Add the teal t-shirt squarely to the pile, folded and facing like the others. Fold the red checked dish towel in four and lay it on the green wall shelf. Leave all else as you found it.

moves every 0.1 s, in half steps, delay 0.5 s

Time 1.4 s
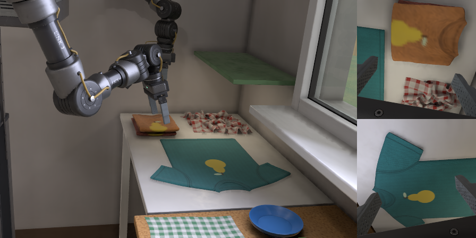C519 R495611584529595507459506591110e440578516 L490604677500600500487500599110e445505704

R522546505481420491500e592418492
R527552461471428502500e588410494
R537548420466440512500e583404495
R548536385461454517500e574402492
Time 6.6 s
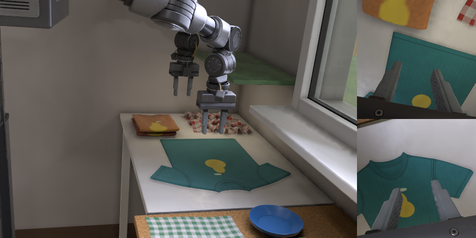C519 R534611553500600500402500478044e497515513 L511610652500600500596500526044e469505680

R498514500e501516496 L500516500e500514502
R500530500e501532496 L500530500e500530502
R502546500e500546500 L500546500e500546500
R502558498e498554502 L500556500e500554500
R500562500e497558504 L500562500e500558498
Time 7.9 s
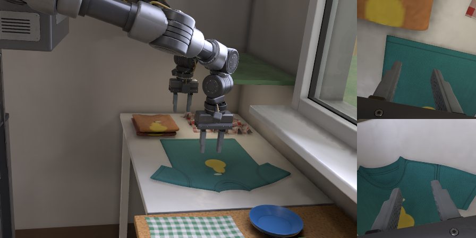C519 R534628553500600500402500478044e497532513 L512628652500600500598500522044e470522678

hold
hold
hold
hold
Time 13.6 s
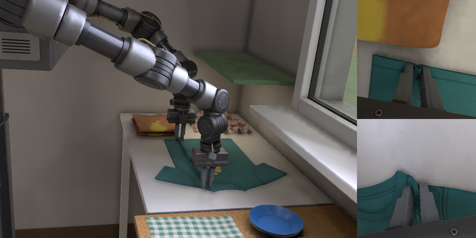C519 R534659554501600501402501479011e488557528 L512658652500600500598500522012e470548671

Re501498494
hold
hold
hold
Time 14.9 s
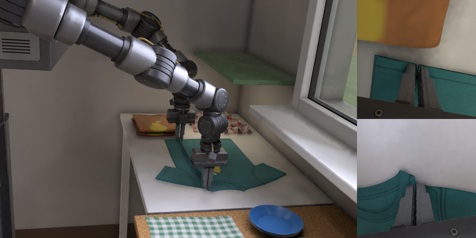C519 R534659554501600500402501478003e488557528 L512658652501600500598499521006e470548671

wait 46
R494494497 L498494500
R495480495 L496480499
R495464495500500498500 L494464497500500498495e499466522
R493452495 L492452497501500496500
R491446495501500496500 L490446497501500496500
R493444495501500496500e518472442 L490446497501500496500
R493442495501500496500e517472446 L492444497501500496500
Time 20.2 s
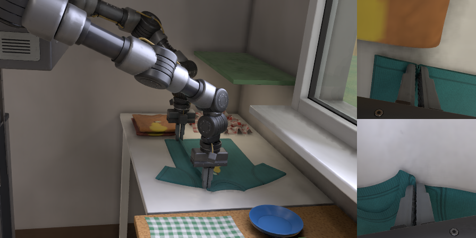C519 R534658554500600500402501478003e489556527 L512658652500600500598500521006e470547671

R493446495501500496500 L492446497
R493448495 L493446495500500498500
R493450495502500498500 L493450495501500496500
R495456495502500498500 L492458497
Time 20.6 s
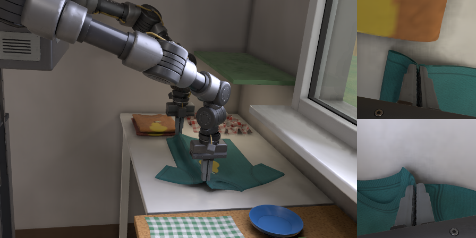C519 R532650553502600500402502478003e495550515 L511650651503600500598497521003e469540676

R494466497500500498500 L494466497500500498500
R496482499 L498480500
hold
hold
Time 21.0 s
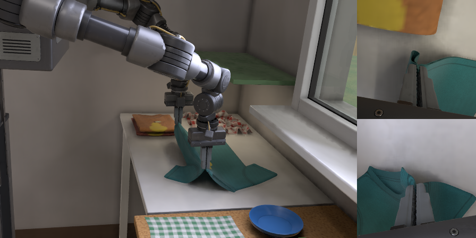C519 R531638552505600501403506478003e498543504 L509638651505600501598495521003e467532683

R500500498
hold
hold
hold
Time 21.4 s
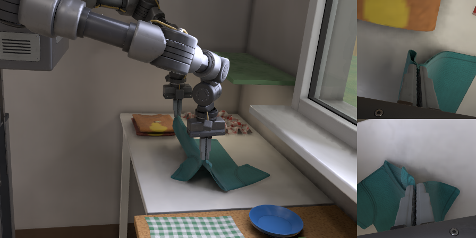C519 R530632552507600501403507479003e499540501 L508632650507600501597493522003e466529685

hold
hold
hold
R498498500 L498498498
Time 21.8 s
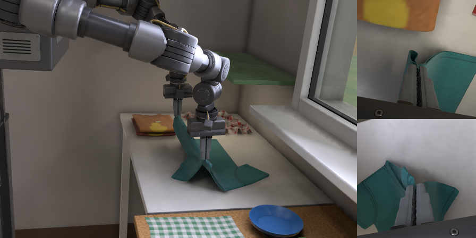C519 R530632552507600501403507479003e499540501 L508632650507600501597493521003e466529685

R494488499500500498500 L494488497
R488476496 L488476496502500498500
R485464494500500498500 L484466496
R483460494e507466479 L481460493500500498500e490470511
R481454493500500498500e507452477 L481454493500500498500
R479452493500500498500e507448479 L479452493
R477448493500500498500e507444481 L477448493500500498500
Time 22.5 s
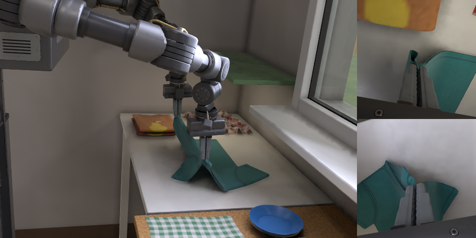C519 R530631552507600501403507479003e499540501 L508631650507600501597493521003e466528685

R475446491500500498500e506436485 L475446493
R473444490500500498500e504438484 L473444490500500498500
R473440490500500498500e502440482 L473442490500500498500
R473440490500500498500e498436484 L473440490502500498500e493478505
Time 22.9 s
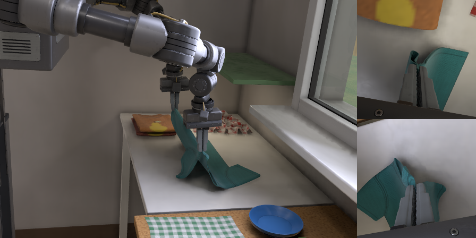C519 R527623550508600502403509479003e500534496 L504623649509600502597491521003e464523687

R473438490500500498500e496436483 L473438490502500498500e491460507
R471438492500500498500e494436485 L471438490500500498500e489452507
R471440490500500498500e491432489 L471440492500500498500e487450506
R473438490500500498500e489432488 L473438490500500498500e488442502
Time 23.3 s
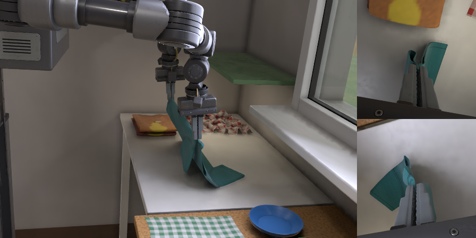C519 R521611549511599502403511479003e501519492 L499611647511599502597489521003e461514691

R473440490500500498500e490444486 L473440492501500496500e486438498
R473442490500500498500e488450482 L473442492
R475444491501500496500e485444488 L473444490500500498500
R477446493e483438494 L477446491502500498500e489450494
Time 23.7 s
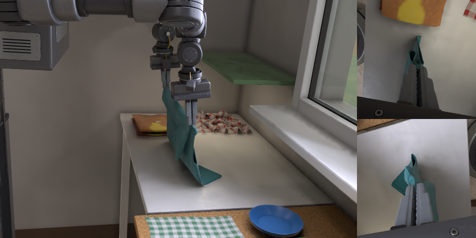C519 R516601547512599503403513479003e501509489 L494601645512599503597488521003e459508693

R477450493500500498500e483444492 L479450493e487440490
R481454493 L481456493500500498500e485448492
R483458492500500498500 L481458493
R485462494 L483462494
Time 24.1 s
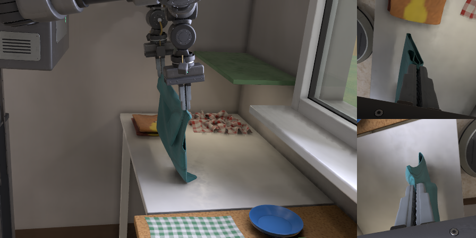C519 R511589545514599503403514479003e499498487 L489589644515599503597485521003e456497693

R484470496 L486470496500500498500
R490480499 L492482497
hold
L500498500
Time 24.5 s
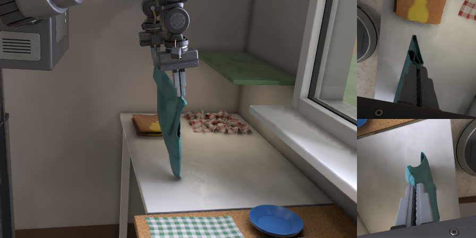C519 R506577543516599504404516479003e495485485 L484577642516599503596483521003e452485692

hold
hold
hold
R500500500500500498500
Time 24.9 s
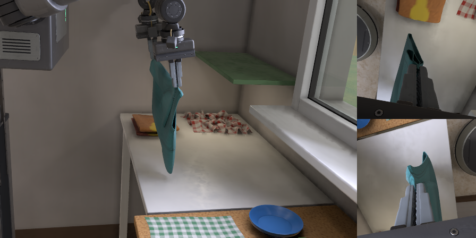C519 R503572543517599504404517479003e493482484 L481572641517598503596482521003e451482692

R500500500
hold
hold
hold
